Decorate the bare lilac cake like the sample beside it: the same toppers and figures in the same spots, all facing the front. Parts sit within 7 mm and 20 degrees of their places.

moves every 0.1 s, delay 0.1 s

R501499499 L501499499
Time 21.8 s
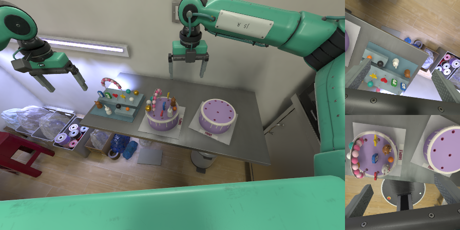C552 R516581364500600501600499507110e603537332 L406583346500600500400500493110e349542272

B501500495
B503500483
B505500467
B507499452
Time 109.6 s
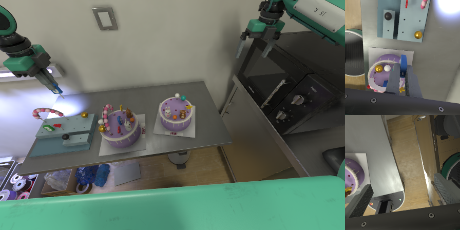C552 R586574389500600500600500507110e634540311 L395581348499600500493500600009e346544267

L554498506500503499500e517491533
L554498506500504500500e520490535
L555498506500504500500e523492537
L555499507500504499500e526492537
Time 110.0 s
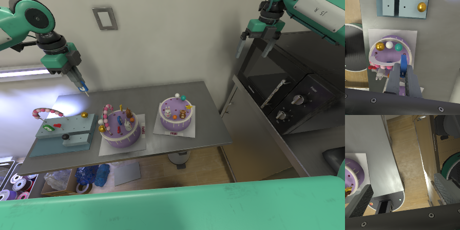C552 R586574389500600500600500507110e634540311 L419581351499600500499500600009e353539282

L554500507500504499500e528492536
L554499506501503500500e531493536
L554498506501503500500e534492535
L554499506500503500500
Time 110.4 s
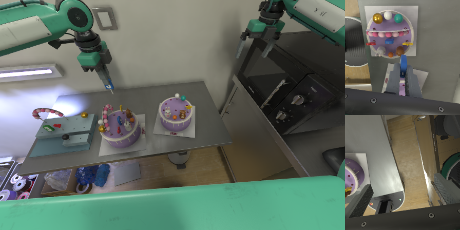C552 R586574389500600500600500507110e634540311 L443581354500600500504500600009e366535297

L554499506500503500500
L554499506500503499500
L553499506501502499500e542496528
L553499506501502500500e545492525
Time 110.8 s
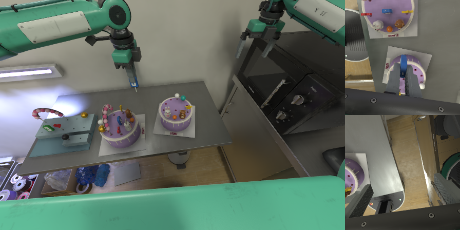C552 R586574389500600500600500507110e633540311 L468581357500600500508500600009e382533312

L553500506
L553503506500501499500
L551512506500501499500
L546521506e544509517
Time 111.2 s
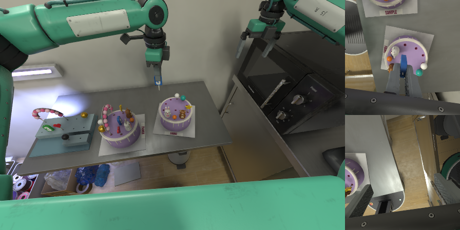C552 R586574389500600500600500507110e633540311 L494583361500600499511501599009e408532325

L537533504e535514513
L526542503e526522511
L513548501501501500500e514527508
L504548500e508527506
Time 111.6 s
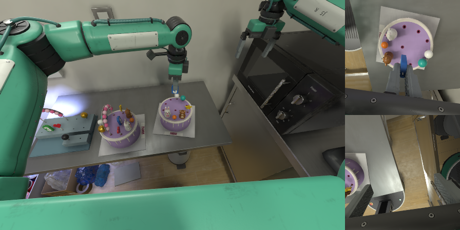C552 R586574389500600500600500507110e633540311 L507599362500600499511501599009e418537329

L500539499e502521503
L499526499
L499512498
hold
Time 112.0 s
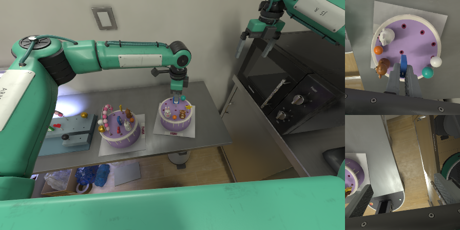C552 R586574389500600500600500507110e633540311 L508614362500600500511500599009e420546330

hold
hold
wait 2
L498499499
L497500498
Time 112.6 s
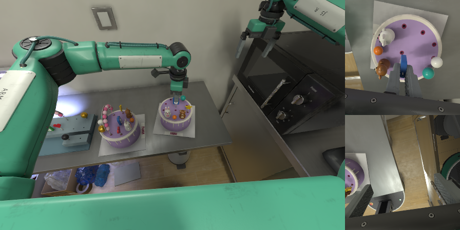C552 R586574389500600500600500507110e633540311 L507614362500600500511500599009e420546330

L497500498
hold
hold
L500505499
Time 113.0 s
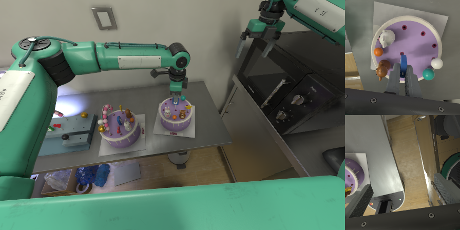C552 R586574389500600500600500507110e633540311 L507614362500600500511500599009e420546330

L500510498
L499511498
L499510499
L499512499
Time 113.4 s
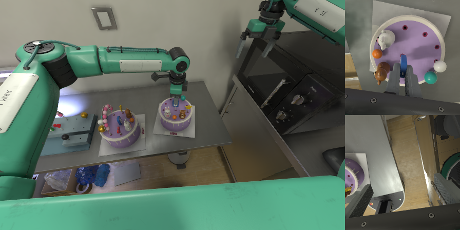C552 R586574389500600500600500507110e633540311 L507619362500600500511500599009e420549330

L500514499
L500514499
L499511499
L499505498
